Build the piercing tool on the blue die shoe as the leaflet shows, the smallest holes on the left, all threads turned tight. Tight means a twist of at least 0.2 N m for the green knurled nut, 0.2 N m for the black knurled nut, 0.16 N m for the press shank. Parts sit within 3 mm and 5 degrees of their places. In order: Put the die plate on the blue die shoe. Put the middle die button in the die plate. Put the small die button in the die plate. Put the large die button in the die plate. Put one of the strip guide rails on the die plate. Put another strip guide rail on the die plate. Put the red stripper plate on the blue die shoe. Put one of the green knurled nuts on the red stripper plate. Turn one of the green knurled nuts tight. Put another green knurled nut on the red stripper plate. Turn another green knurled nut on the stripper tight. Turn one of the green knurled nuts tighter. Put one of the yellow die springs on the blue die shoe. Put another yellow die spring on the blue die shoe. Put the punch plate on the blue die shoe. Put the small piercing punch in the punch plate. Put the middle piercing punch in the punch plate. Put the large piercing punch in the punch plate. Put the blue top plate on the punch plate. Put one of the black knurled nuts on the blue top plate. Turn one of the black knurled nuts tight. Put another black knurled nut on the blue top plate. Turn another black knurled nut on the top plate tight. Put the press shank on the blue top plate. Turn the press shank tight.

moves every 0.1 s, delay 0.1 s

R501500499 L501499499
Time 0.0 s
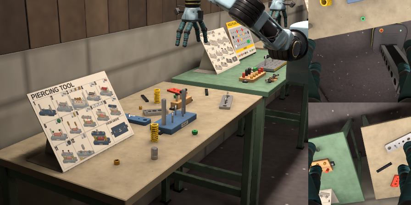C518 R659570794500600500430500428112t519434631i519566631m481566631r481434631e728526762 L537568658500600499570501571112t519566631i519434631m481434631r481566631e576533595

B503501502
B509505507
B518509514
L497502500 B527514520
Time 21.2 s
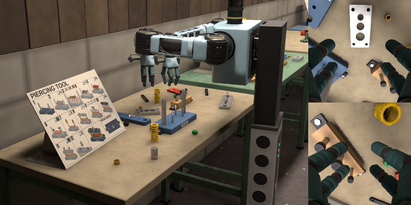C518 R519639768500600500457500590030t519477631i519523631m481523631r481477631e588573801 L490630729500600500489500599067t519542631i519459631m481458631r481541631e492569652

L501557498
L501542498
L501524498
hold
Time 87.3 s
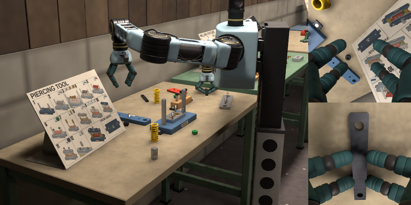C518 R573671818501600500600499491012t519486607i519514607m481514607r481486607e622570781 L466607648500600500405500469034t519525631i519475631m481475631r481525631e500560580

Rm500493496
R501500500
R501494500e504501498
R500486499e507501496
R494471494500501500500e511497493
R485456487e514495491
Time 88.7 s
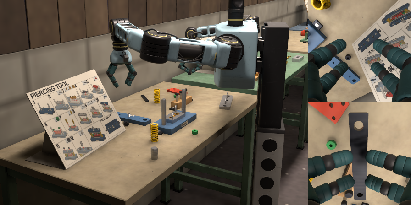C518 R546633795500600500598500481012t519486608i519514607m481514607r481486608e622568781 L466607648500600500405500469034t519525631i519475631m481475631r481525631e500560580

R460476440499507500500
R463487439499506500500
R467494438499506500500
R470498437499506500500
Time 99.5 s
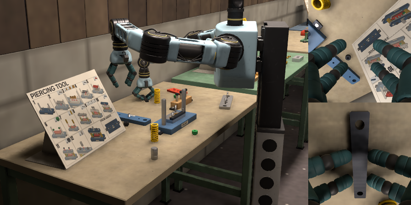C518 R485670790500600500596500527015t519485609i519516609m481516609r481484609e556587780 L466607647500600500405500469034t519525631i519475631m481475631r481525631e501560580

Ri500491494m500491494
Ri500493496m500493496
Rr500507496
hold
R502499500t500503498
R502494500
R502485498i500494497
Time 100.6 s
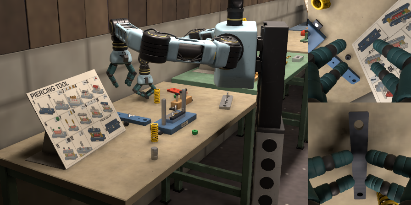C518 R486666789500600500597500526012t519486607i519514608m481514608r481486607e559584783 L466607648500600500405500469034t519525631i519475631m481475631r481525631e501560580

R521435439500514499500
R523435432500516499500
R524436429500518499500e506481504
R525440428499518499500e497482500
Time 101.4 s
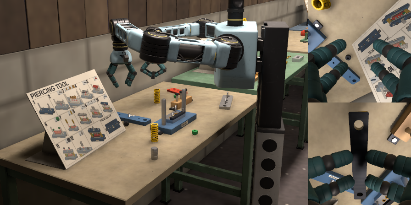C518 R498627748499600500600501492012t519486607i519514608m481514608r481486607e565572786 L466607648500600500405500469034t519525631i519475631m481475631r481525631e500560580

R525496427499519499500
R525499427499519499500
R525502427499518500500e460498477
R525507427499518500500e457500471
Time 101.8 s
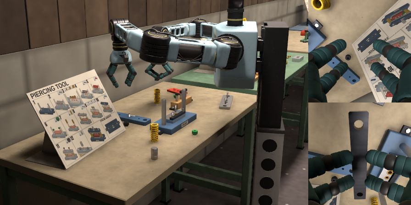C518 R506625725500600500596500471012t519486607i519514608m481514608r481486607e556572782 L466607648500600500405500469034t519525631i519475631m481475631r481525631e500560580

R525519429499517500500
R524532434499515499500
R520544445499512499500
R515550459499508500500
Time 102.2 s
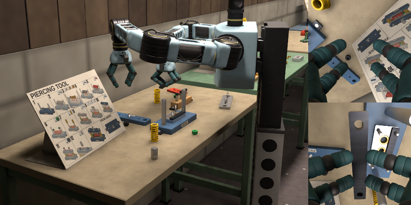C518 R513630702500600501589501454012t519486607i519514608m481514608r481486607e542573773 L466607647500600500405500469034t519525631i519475631m481475631r481525631e500560580

R510544475499505500500
R506533487
R504520495
hold
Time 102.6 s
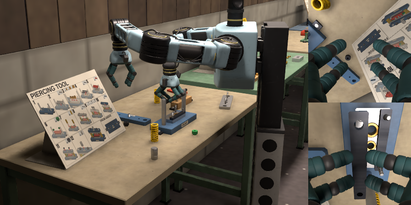C518 R516643692500600501585500447012t519486607i519514608m481514608r481486607e536581765 L466607647500600500405500469034t519525631i519475631m481475631r481525631e501560580

hold
hold
hold
hold
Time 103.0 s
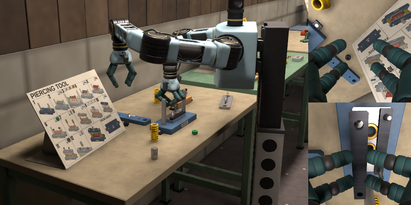C518 R516647692500600500585500447012t519486607i519514608m481514608r481486607e536582765 L466607647500600500405500469034t519525631i519475631m481475631r481525631e501560580

hold
hold
R501499501
Rt500503499i500494496m500494496
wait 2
R500503501
R500507501500501501500
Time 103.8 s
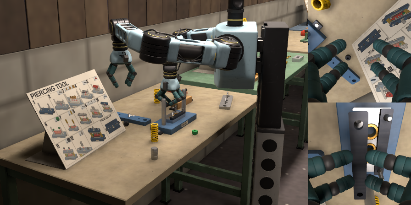C518 R516647692500600500585500447012t519485608i519514608m481514608r481486607e536582765 L466607647500600500405500469034t519525631i519475631m481475631r481525631e501560580

R500510501m500494497r500506497
R501510500
R501509500
R501507500i500495496
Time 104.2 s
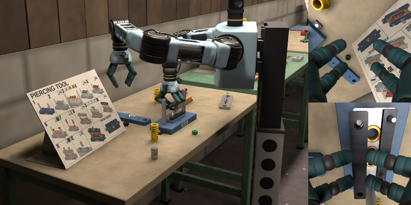C518 R516650692500600500584500446012t519485608i519514608m481514608r481486608e536583765 L466607647500600500405500469034t519525631i519475631m481475631r481525631e501560580

R501506500
hold
R501502500
hold
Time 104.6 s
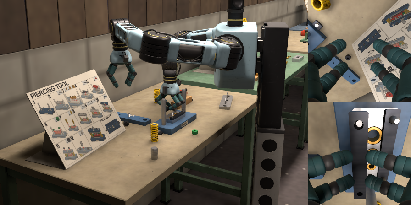C518 R516652692500600500584500446012t519486608i519514607m481514608r481486608e536585765 L466607647500600500405500469034t519525631i519475631m481475631r481525631e501560580

hold
hold
R501501500
R501504500
R501506500t500502499i500495497m500495497r500505496
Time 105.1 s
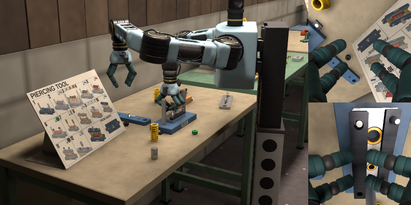C518 R516653692500600500584500446012t519486608i519514607m481514608r481486608e536585765 L466607647500600500405500469034t519525631i519475631m481475631r481525631e501560580

R501506500
hold
hold
hold
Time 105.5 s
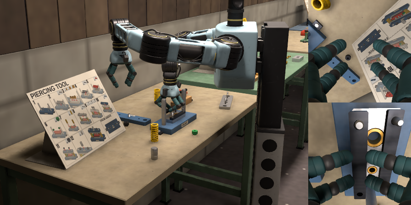C518 R516654692500600500584500446012t519485608i519514607m481514608r481486608e536586764 L466607647500600500405500469034t519525631i519475631m481475631r481525631e501560580

R501500500
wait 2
R501504500
R501508500
R501512500
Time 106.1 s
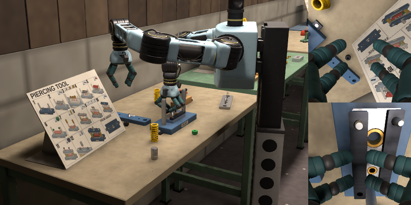C518 R516655692499600500584500446012t519485608i519514607m481514608r481486607e536586764 L466607647500600500405500469034t519525631i519475631m481475631r481525631e501560580

R501513500i500497498m500496497r500504497
R501509500t500501499i500499499m500499499r500501499
Rt500499500i500501500m500501500r500499500
R501501500t500497500i500503500m500503500r500497500
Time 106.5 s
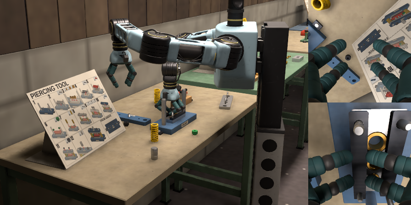C518 R516659692500600500584500446013t519485608i519515608m481514608r481485608e536588764 L466607647500600500405500469034t519525631i519475631m481475631r481525631e501560580

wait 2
Rm500502500
Rt500499501i500501501r500499501
Ri500501501m500501501r500499501
Rt500499501m500501501
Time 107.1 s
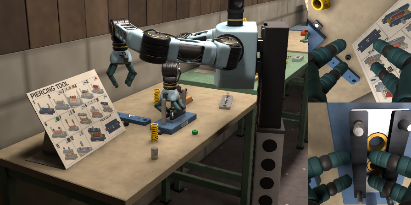C518 R516659692500600500584500446020t519481609i519518609m481519609r481482608e536588764 L466607647500600500405500469034t519525631i519475631m481475631r481525631e501560580

Ri500501501r500499501
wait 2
R501491500i500501500
R501480501
R501461504500499500500
R502447511500497500500
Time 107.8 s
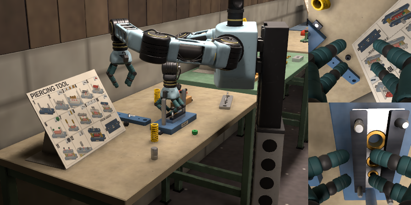C518 R516656692499600500584500446021t519481609i519519609m481519609r481481609e536587764 L466607647500600500405500469034t519525631i519475631m481475631r481525631e501560580

R504443528500493500500e518468526
R507448547501488499500
R509463565501483499500
R510479575501480499500
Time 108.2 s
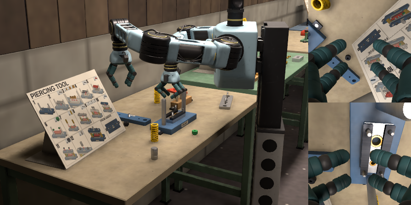C518 R517639701499600500588501453022t519481609i519519609m481519609r481481609e541578772 L466607647500600500405500469034t519525631i519475631m481475631r481525631e501560580

R510490576500480499500
R509496570501481499500
R507500553501486500500
R505502534501491500500
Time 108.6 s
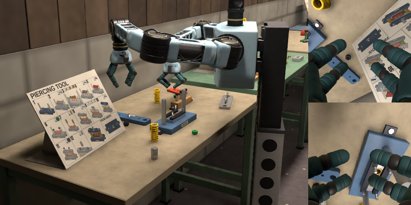C518 R520635725500600499596500473022t519481609i519519609m481519609r481481609e563574785 L466607648500600500405500469034t519525631i519475631m481475631r481525631e501560580

R503503518
hold
R501501503501499500500
hold
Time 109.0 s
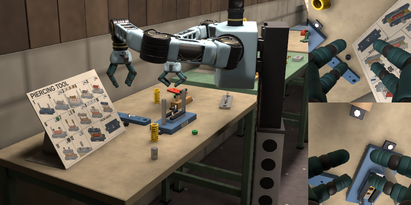C518 R520636731500600499598500479022t519481609i519519609m481519609r481481609e571574788 L466607647500600500405500469034t519525631i519475631m481475631r481525631e500560580

hold
R502499499
Rt500498503i500502503m500502503r500498503
R501499499t500488513i500511513m500512513r500488513
Rt500473520i500528521m500529521r500471521
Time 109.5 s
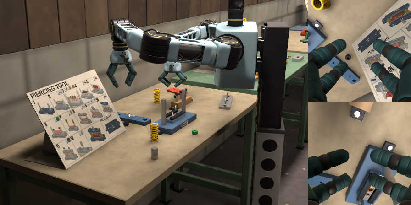C518 R521636731500600500598500479025t519480611i519520611m481520611r481480611e571574788 L466607648500600500405500469034t519525631i519475631m481475631r481525631e500560580

Rt500464517i500539518m500539518r500461518
Rt500467508i500534509m500534509r500466509
Ri500519503m500519503r500481503
Rt500491500i500510500m500510500r500490500
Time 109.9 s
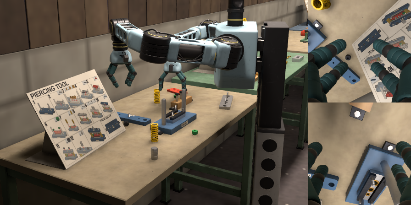C518 R521636731500600500598500479104t519439631i519559631m481560632r481441632e571574788 L466607648500600500405500469034t519525631i519475631m481475631r481525631e500560580

Rt500497500i500505500
hold
R501495500t500512500i500489500m500489500r500511500
R501488502
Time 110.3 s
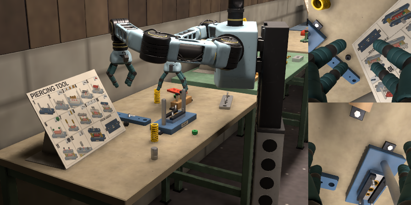C518 R521636731500600500598500479112t519434631i519566631m481566632r481435632e571574788 L466607648500600500405500469034t519525631i519475631m481475631r481525631e500560580

R502482510500498500500t500511499i500489499m500490499r500510499
R504481524500495500500t500510499i500490499m500491499r500509499
R506484541500490500500t500511500i500489500m500490500r500510500
R507490559500486500500t500505500i500495500m500490500r500510500
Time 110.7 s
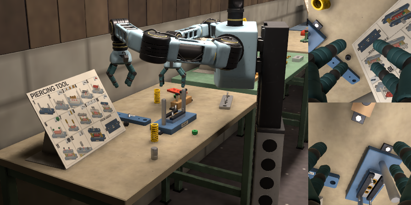C518 R521632734500600500598500481087t519449631i519552631m481553631r481447631e575573789 L466607647500600500405500469034t519525631i519475631m481475631r481525631e500560580

R509495571500482500500t500504500i500495500m500496500r500504500
R510499577501479500500i500496500m500496500r500503500
R510499580501478500500t500505500i500493500m500494500r500506500
R510499581501477500500t500501500i500498500m500498500r500502500
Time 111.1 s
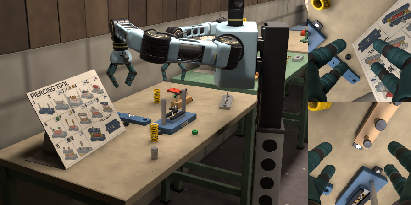C518 R523629758499600499600501502071t519457631i519544631m481544631r481456631e591572790 L466607648500600500405500469034t519525631i519475631m481475631r481525631e500560580

R510499581501477500500
R510500581501477500500
R510501581501477500500
R510503580502477500500
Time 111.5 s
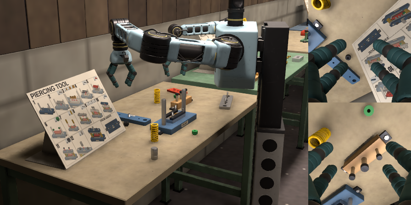C518 R526629784500600498596501527069t519457631i519542631m481542631r481458631e602571789 L466607648500600500405500469034t519525631i519475631m481475631r481525631e500560580

R510512580502478500500
R510525578502479500500
R509540570502482500500
R508552557502486500500
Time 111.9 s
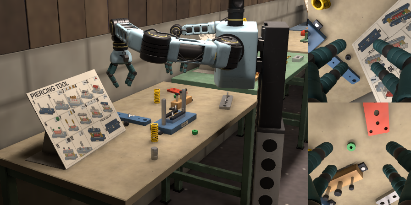C518 R529634809500600498587501549069t519457631i519542631m481543631r481457631e603571789 L466607648500600500405500469034t519525631i519475631m481475631r481525631e500560580

R506553540502490501500
R504545522
R502530510
R501517502
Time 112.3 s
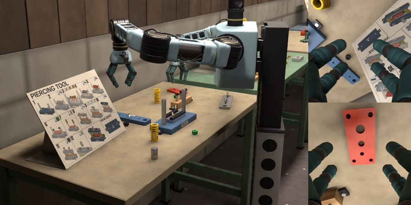C518 R531648822500600498581501558069t519457631i519543631m481543631r481457631e598573790 L466607648500600500405500469034t519525631i519475631m481475631r481525631e500560580

hold
R501502499
hold
hold
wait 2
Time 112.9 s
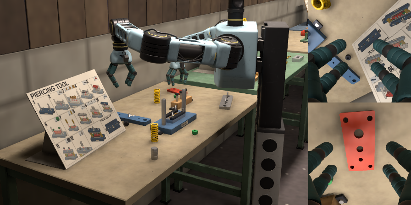C518 R531653823500600500581500559069t519457631i519543631m481543631r481457631e597574790 L466607648500600500405500469034t519525631i519475631m481475631r481525631e500560580

R501499498
R500499497
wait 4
R501502499
R501506499500499500500
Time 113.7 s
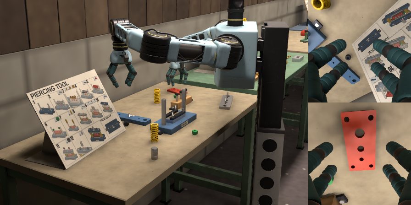C518 R531653822500600500581500559069t519457631i519543631m481543631r481457631e597574790 L466607648500600500405500469034t519525631i519475631m481475631r481525631e500560580

R502514500500497500500
R501520500500495500500
R501525500500495500500
R501526499t500506500i500494500m500495500r500505500
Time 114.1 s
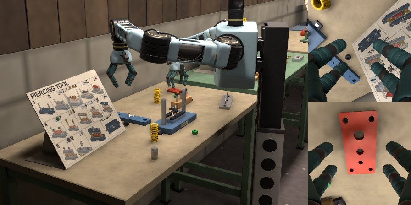C518 R531657823500600499579500561069t519457631i519543631m481543631r481457631e595574790 L466607648500600500405500469034t519525631i519475631m481475631r481525631e500560580

R502522499501498500500t500512500i500488500m500489500r500511500
R502516499m500489500r500511500
R501508499t500504499i500494499m500494499r500506499
Rt500506499i500491498m500492498r500508498
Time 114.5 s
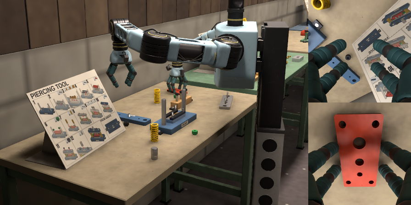C518 R531664823500600500577500563052t519466631i519535631m481535632r481465632e593576790 L466607648500600500405500469034t519525631i519475631m481475631r481525631e500560580

R501502499t500507499i500490498m500491498r500509498
Rt500508500i500489499m500490499r500510499
Rt500509499i500488498m500489498r500511498
Ri500486498m500488498r500513498
Rt500510499i500485498m500486498r500514498
Rt500511498i500483497m500485497r500515497
Rt500512498i500482497m500483497r500516497
Rt500513498i500481496m500482497r500518497
R501497499i500479495m500481496r500519496
R501491499t500514497i500478495m500479496r500520496
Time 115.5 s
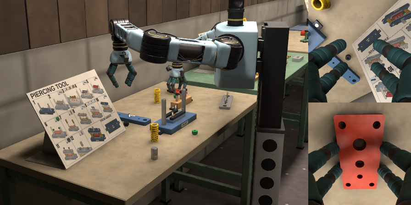C518 R531665823500600500577500563050t519467631i519534631m481534631r481467631e592576790 L466607648500600500405500469034t519525631i519475631m481475631r481525631e500560580

R501480497t500515497i500477494m500478495r500522495
R500468493500502500500t500516497i500475494m500477495r500523495
R500456483500504500500t500517496i500474493m500475494r500524494
R499449472500507500500t500518496i500473493m500474493r500525494
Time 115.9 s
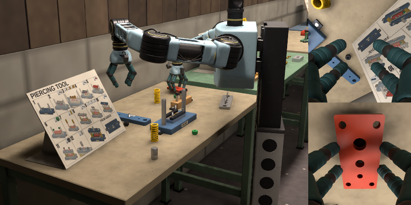C518 R531661822500600500578500563050t519467631i519533631m481533631r481467631e595575790 L466607648500600500405500469034t519525631i519475631m481475631r481525631e500560580

R498445460500510500500i500471492m500473493r500526493
R497444451500513500500i500472492
R497445444499515500500m500474493
R497445441499516499500r500525493
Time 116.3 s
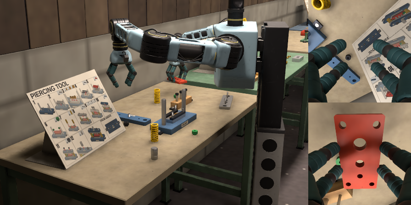C518 R530645812500600501583500555050t519467630i519533631m481533631r481467631e602571789 L466607648500600500405500469034t519525631i519475631m481475631r481525631e501560580

R497446439499516499500t500517496i500473493r500525494
R497448438499517499500
R497455437499517500500
R497464438500517500500
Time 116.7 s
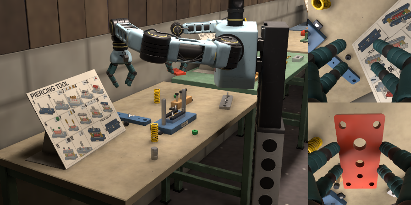C518 R529627791500600500593500538050t519467630i519533631m481533631r481467631e605569788 L466607648500600500405500469034t519525631i519475631m481475631r481525631e500560580

R498475438500517500500m500475494r500524494
R497484438499517499500
R497492437499516500500
R497496437499516499500
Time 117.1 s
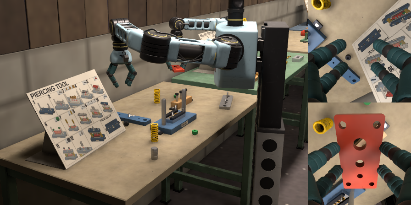C518 R527619774500600501598500522050t519467630i519533631m481533631r481467631e602569789 L466607648500600500405500469034t519525631i519475631m481475631r481525631e500560580

R497498437499517500500
R497498437499517500500
R497498437499517500500e456503501 Le500499501
R497497437499516500500
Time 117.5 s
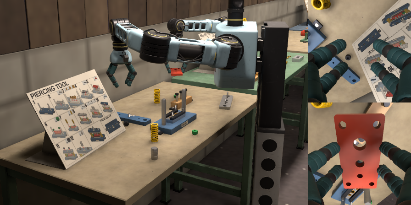C518 R526619754500600501600500503050t519467630i519533631m481533631r481467631e593571790 L466607648500600500405500469034t519525631i519475631m481475631r481525631e500560580

R497497437499516500500
R498498437500517500500
R498498437500517500500
R497498437499517500500
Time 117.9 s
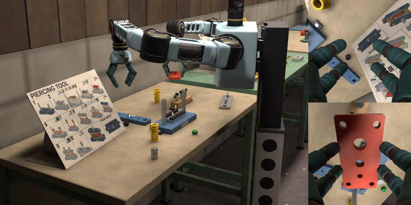C518 R524619732500600500599500483050t519467630i519533631m481533631r481467631e577572789 L466607648500600500405500469034t519525631i519475631m481475631r481525631e501560580

R497498437499517500500
R497498438499516500500
R498500438499516500500e441499465
R498502439499516500500
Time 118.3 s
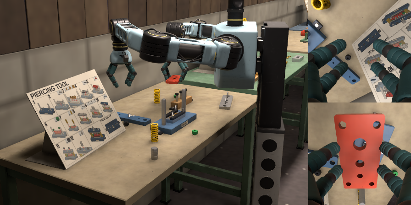C518 R522619713500600500594500465050t519467630i519533631m481533631r481467631e556573782 L466607648500600500405500469034t519525631i519475631m481475631r481525631e501560580

R498510443499515500500
R499519450499513501500
R499531462499510501500
R500538473499507501500
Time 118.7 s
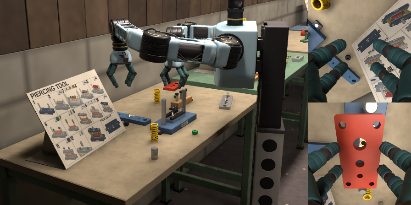C518 R521622697501600500588500452050t519467630i519533631m481533631r481467631e540574770 L466607647500600500405500469034t519525631i519475631m481475631r481525631e501560580

R501541485
R502539493
R502531497
R501521499
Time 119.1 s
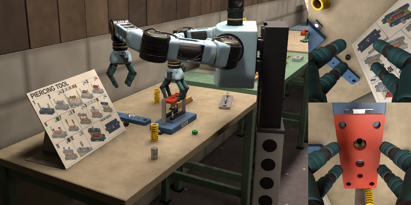C518 R521637690500600500584500446050t519467630i519533631m481533631r481467631e536580765 L466607647500600500405500469034t519525631i519475631m481475631r481525631e501560580

R501511499
R501504500500500500500
hold
hold
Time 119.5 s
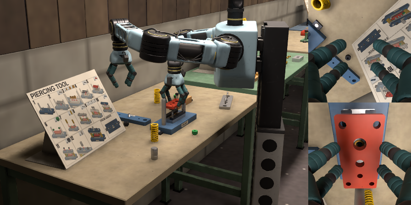C518 R521641690500600500584500446050t519467630i519533631m481533631r481467631e536583765 L466607647500600500405500469034t519525631i519475631m481475631r481525631e501560579

hold
hold
hold
R502499501
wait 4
